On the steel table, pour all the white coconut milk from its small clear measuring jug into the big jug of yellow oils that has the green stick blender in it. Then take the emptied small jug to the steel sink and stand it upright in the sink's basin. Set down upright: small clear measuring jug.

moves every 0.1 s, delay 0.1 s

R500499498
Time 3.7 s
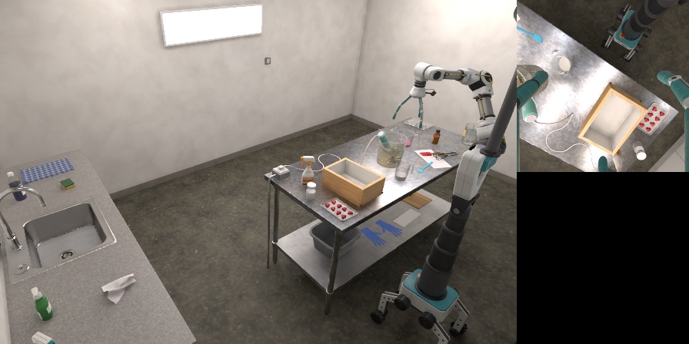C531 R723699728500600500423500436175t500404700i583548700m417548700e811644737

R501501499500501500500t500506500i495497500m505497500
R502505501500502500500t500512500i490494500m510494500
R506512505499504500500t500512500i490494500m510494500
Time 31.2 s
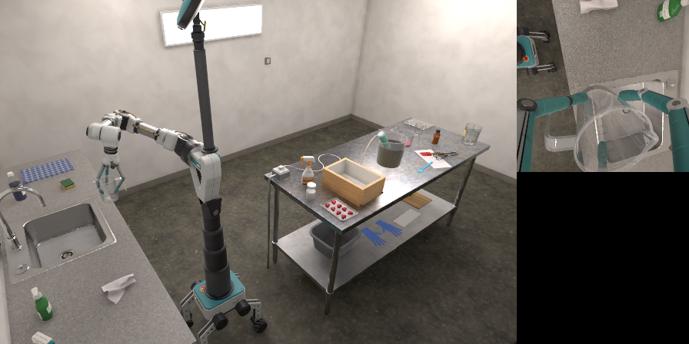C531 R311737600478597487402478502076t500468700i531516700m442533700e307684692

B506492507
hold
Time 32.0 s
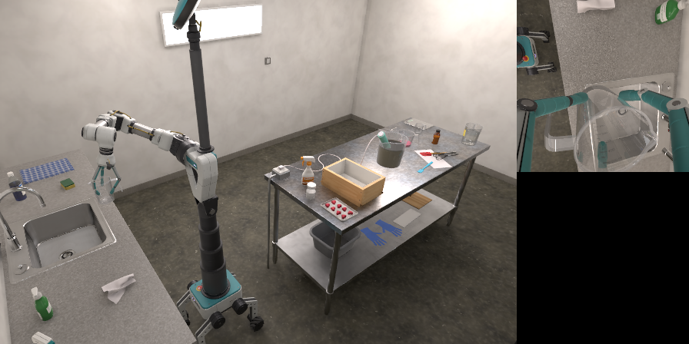C531 R308737598478597486402478499076t500468700i531516700m442533700e301684691

hold
hold
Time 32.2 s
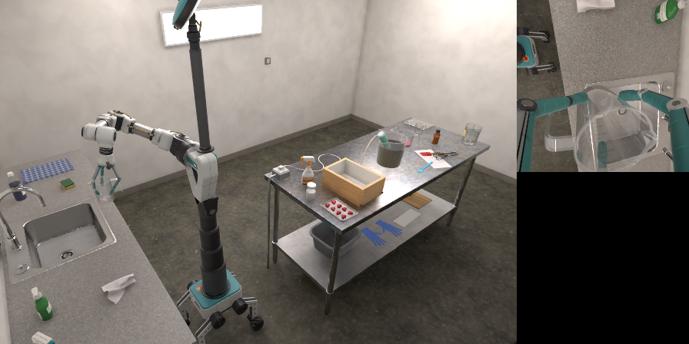C531 R307737598478597486402478499076t500468700i531516700m442533700e301684691

R499502500
R494505501501500501500
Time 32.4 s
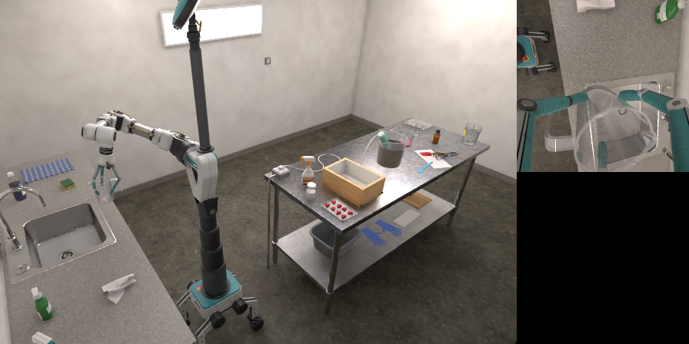C531 R307737598478597486402478499076t500468700i531516700m442533700e301684691

R486512503
R477518504502499501500
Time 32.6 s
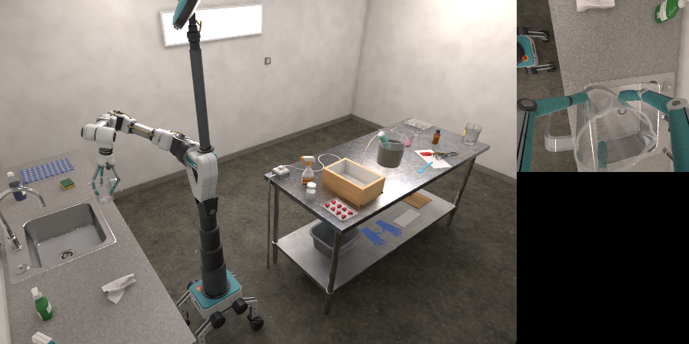C531 R306738598478597487403478499076t500468700i531516700m442533700e301685692

R467527506502499501500
R458533508502498501500
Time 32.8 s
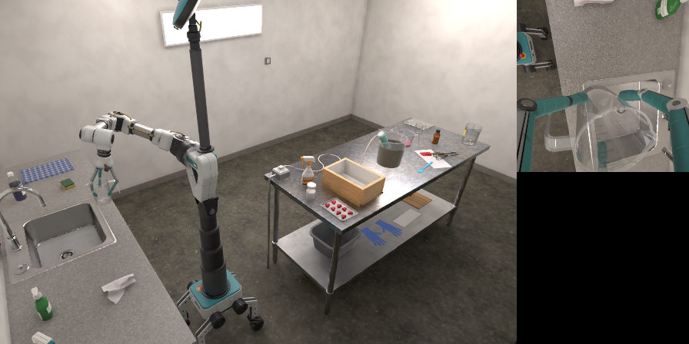C531 R302741599478597488403477499076t500468700i531516700m442533700e301687693

R451539510
R445543511501498502500
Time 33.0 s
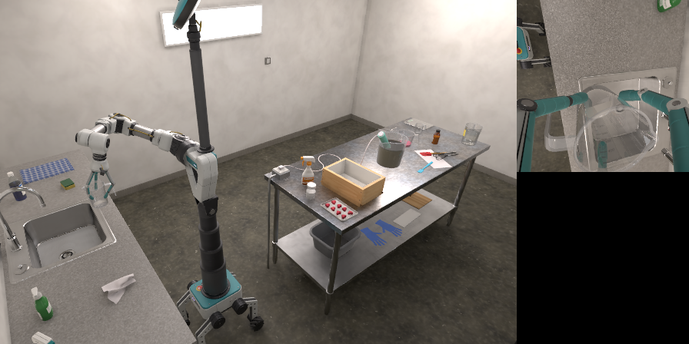C531 R295747600477597489403477497076t500468700i531516700m442533700e300690695

R442545512501498502500
R442546512501498502500e500520511
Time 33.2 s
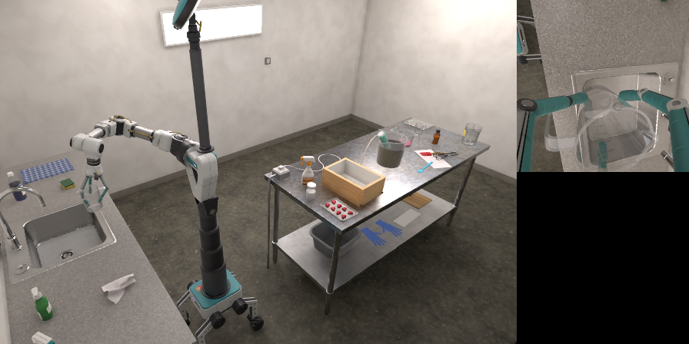C531 R285755602477597489403477496076t500468700i531516700m442533700e300695698

R444548512501498502500
R446549511501498502500
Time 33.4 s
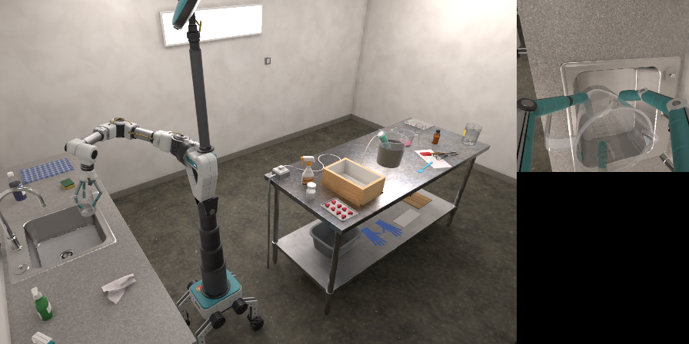C531 R274764605477597490403476495076t500468700i531516700m442533700e300699700

R451554510501498501500
R456557509
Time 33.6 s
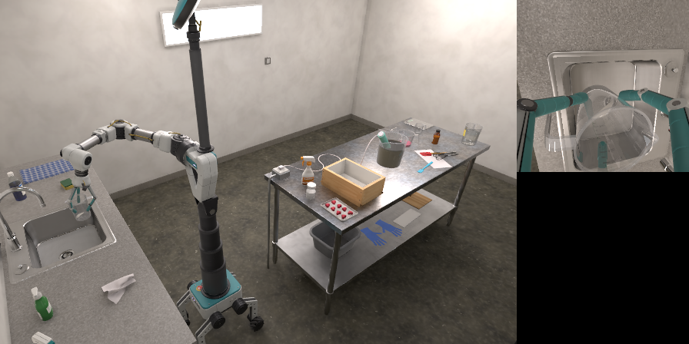C531 R263773607477597490403476493076t500468700i531516700m442533700e299702700

R463561507500499501500
R469564505
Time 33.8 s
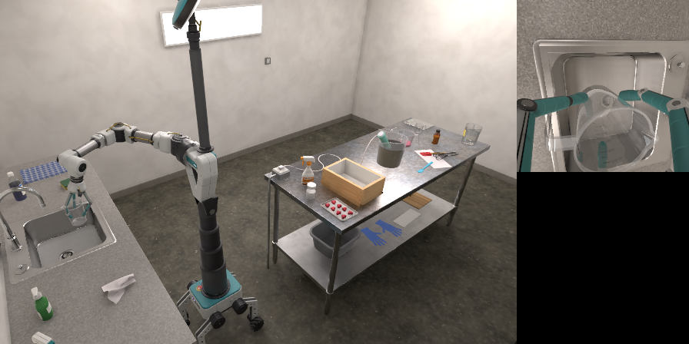C531 R254783608477597491403476492076t500468700i531516700m442533700e299707700

R477567502500499501500e497525490
R484569501500499501500e497526487
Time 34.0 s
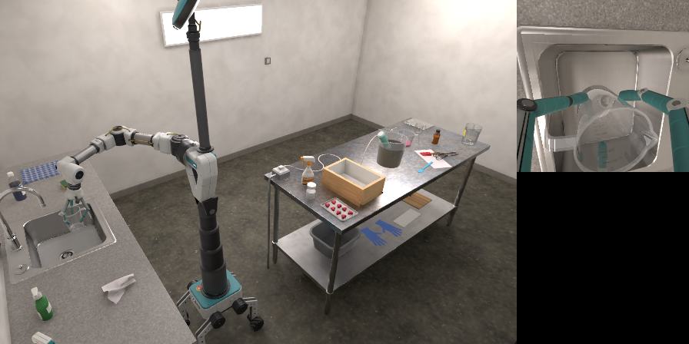C531 R248795609477597491403476492076t500468700i531516700m442533700e298712698

R490569499e498529486
R495569498e499531485
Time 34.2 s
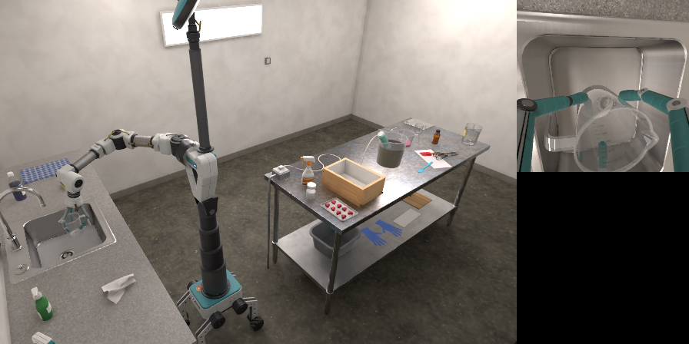C531 R244808610477597491403476491076t500468700i531516700m442533700e297716695

R498566497499499501500e499530483
R499562498
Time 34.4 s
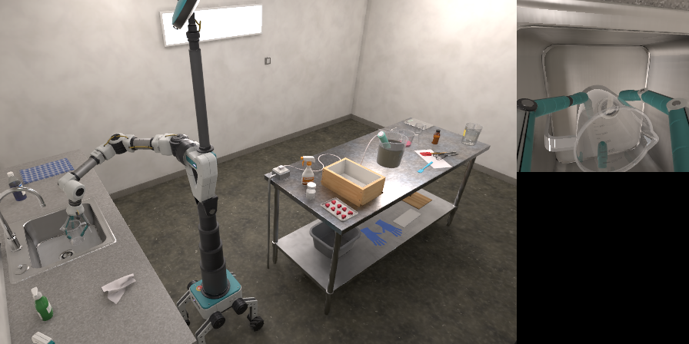C531 R242821610477597491403476491076t500468700i531516700m442533700e297722692

R500553498
R500542498
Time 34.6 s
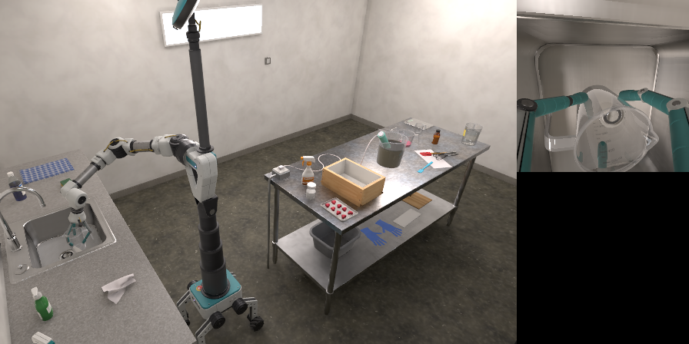C531 R242833609477597490403476490076t500468700i531516700m442533700e297727689

R500529499
R501518499
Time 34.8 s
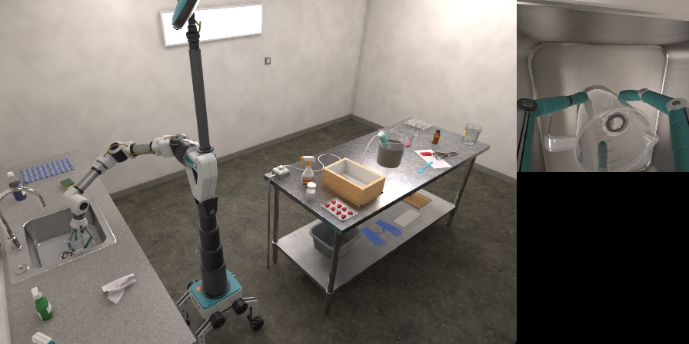C531 R241842609477597490404476490076t500468700i531516700m442533700e297731686

R501508500
R502502500
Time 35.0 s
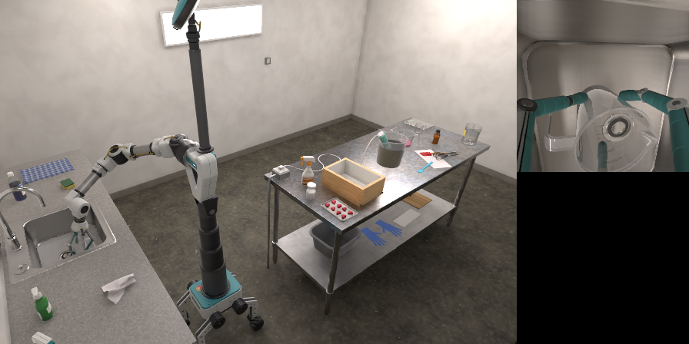C531 R241846609477597490404476490076t500468700i531516700m442533700e297733685

hold
hold
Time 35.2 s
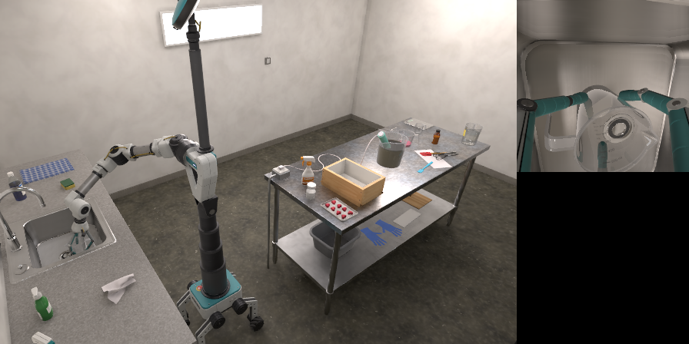C531 R241848609476597490404475490076t500468700i531516700m442533700e297734684

R501500500
R501502500
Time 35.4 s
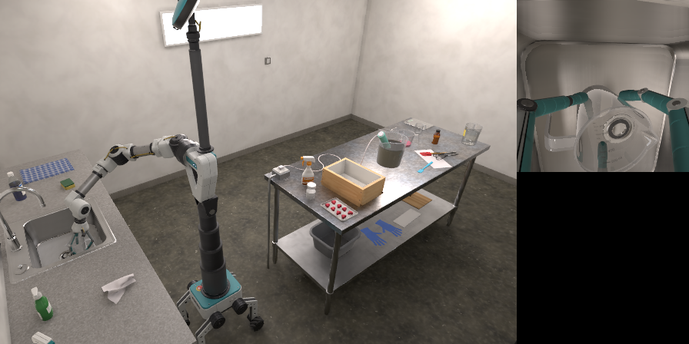C531 R241847609476597490404475490076t500468700i531516700m442533700e297734684

R502507500
R502510499
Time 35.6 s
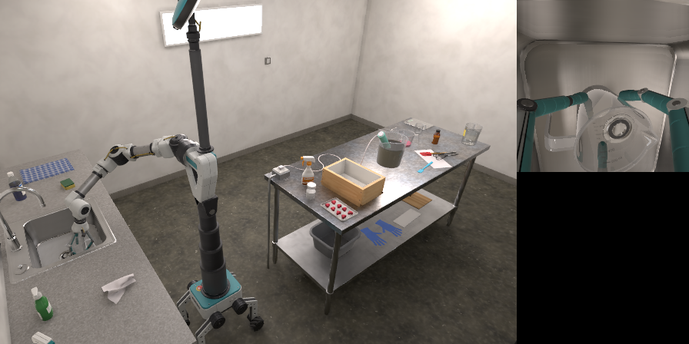C531 R241848609476597490404475490076t500468700i531516700m442533700e297734684

R502513499
R502513500
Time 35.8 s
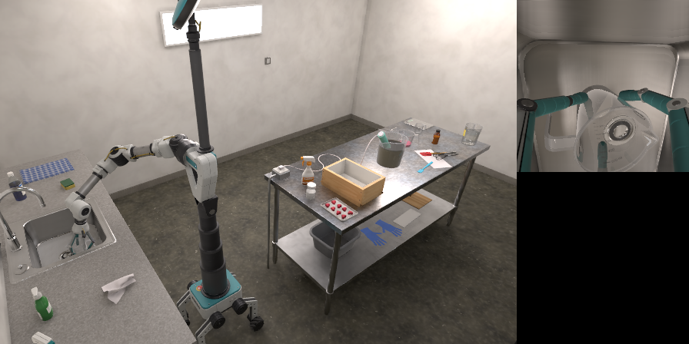C531 R241850609476597490404475490076t500468700i531516700m442533700e297735683

R502511500
R501506500500500501500
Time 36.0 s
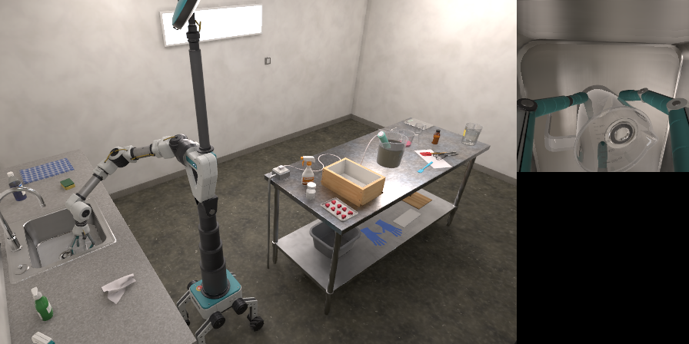C531 R241853608476597490404475490076t500468700i531516700m442533700e298737682

hold
R502501500
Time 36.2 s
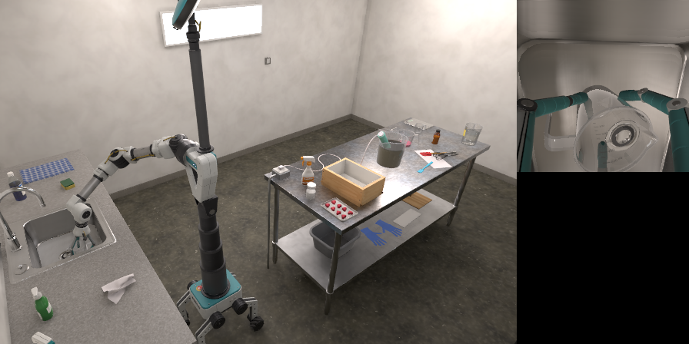C531 R241855608476597490404475490076t500468700i531516700m442533700e298738682

hold
hold
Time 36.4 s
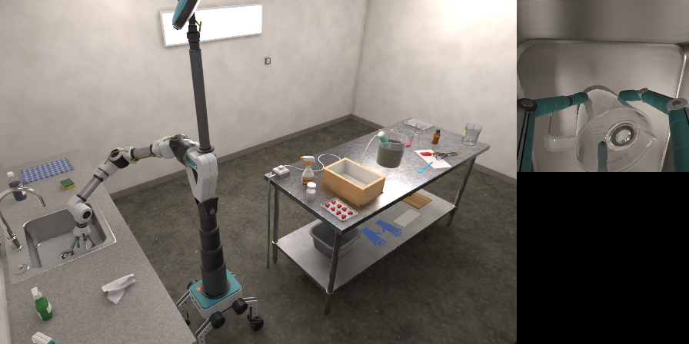C531 R241855608476596490404475490076t500468700i531516700m442533700e298738682

Rt500478501i520511501m489506500
Rt500476502i521512501m486508499
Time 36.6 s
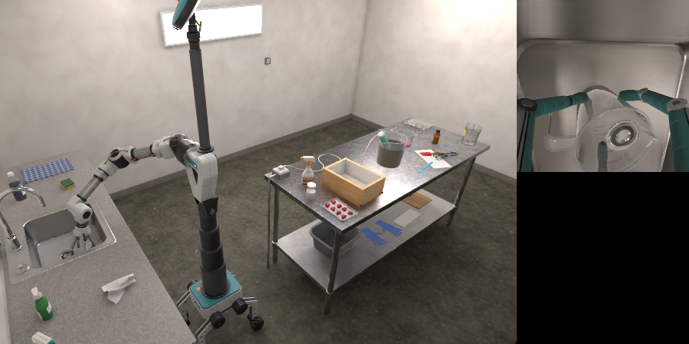C531 R241855608475596490404474490076t500468700i531516700m442533700e298738682

R502500500t500476501i520513501m483510497
Rt500482498i515510498m489507498
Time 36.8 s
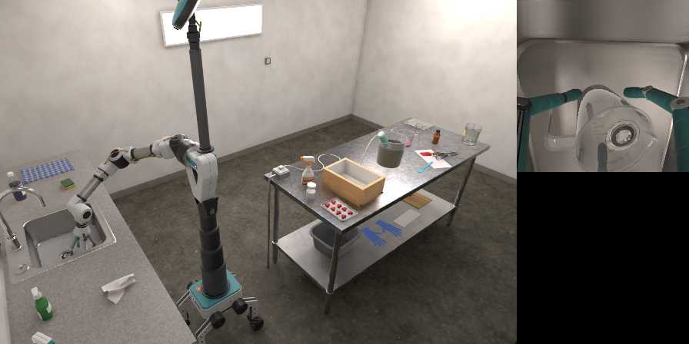C531 R241855609476596490404475490103t500451701i544523701m435537700e298738682

Rt500492498i505504499m497502501
Rt500498498i500501499m502499501
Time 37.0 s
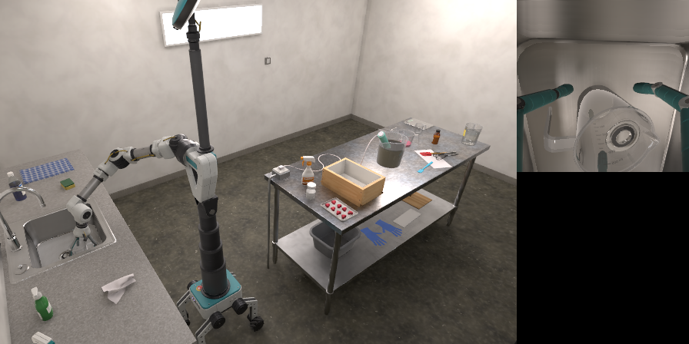C531 R241855608476596490404475490124t500440701i553530700m426542698e298738682

Rt500503500m504498501
Rt500502500i497499500
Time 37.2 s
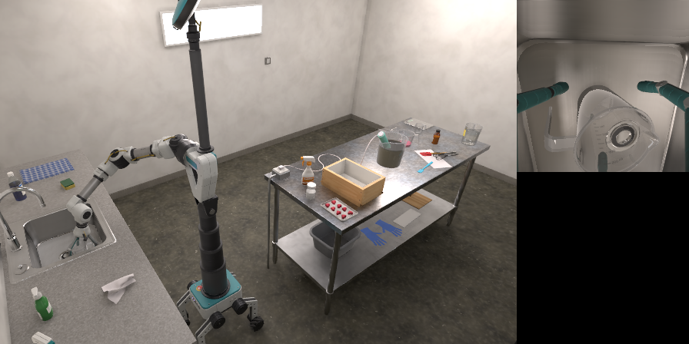C531 R241855608476596490404475490129t500437700i555531700m426542699e298738682

hold
Rt500501500
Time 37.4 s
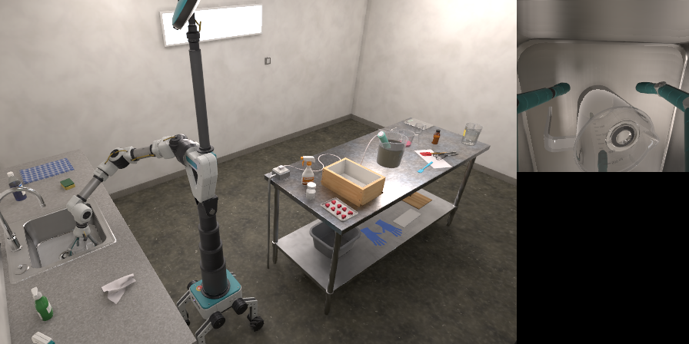C531 R241855608476596490404475490125t500439700i553531699m428541699e298738682

hold
hold
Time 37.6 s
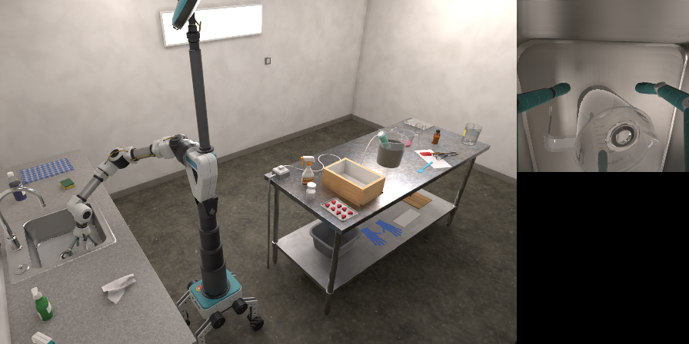C531 R241855608476596490404475490124t500439700i553530700m428541699e298738682

hold
hold
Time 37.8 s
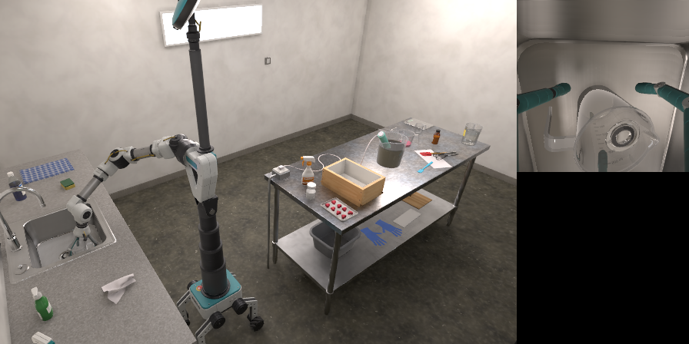C531 R241855608476596490404475490124t500439700i553530700m428541699e298738682

hold
R501499501
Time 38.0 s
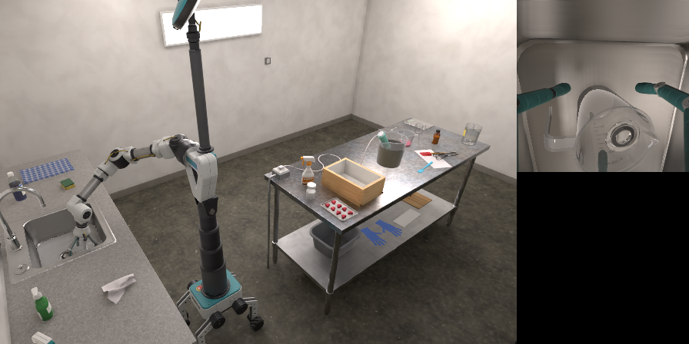C531 R241855608476596490404475490124t500439700i553530700m428541699e298738682

hold
hold
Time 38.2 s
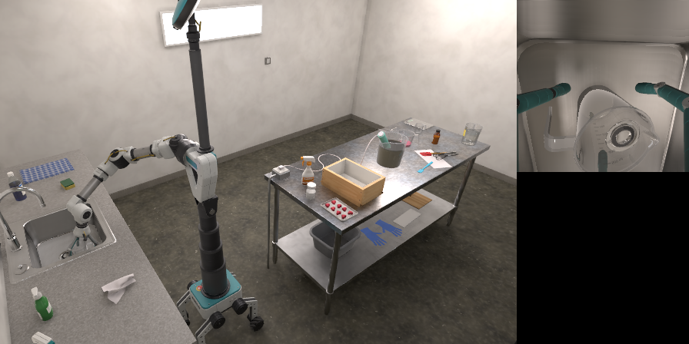C531 R241855609476596490404475490124t500439700i553530700m428541699e298738682

hold
R502493500
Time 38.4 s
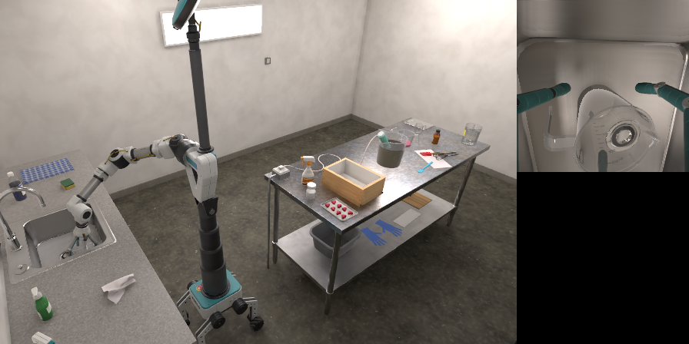C531 R241855609476596490404475490124t500439700i553530700m428541699e298738682

R503487500
R503477501
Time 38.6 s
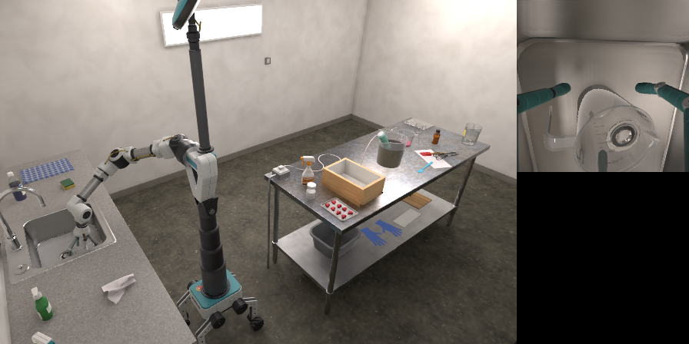C531 R241855609476596490404475490124t500439700i553530700m428541699e298738682

R503467503
R504454504
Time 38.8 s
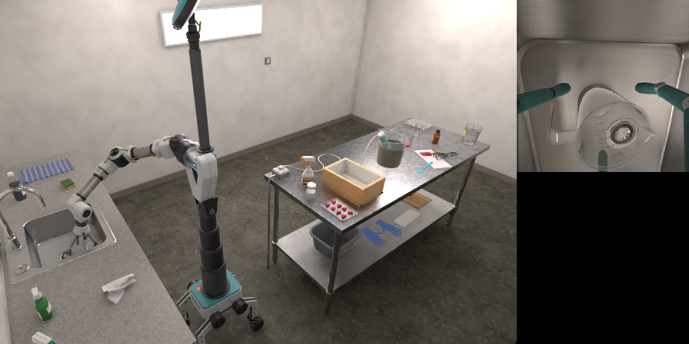C531 R241852609476596490404475490124t500439700i553530700m428541699e298736684

R507445506
R513437509
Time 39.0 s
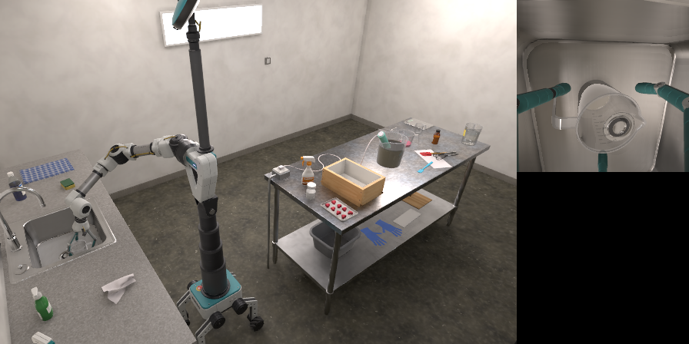C531 R242844610475596490404474490124t500439700i553530700m428541699e297732687

R518433513
R522434516e506468534
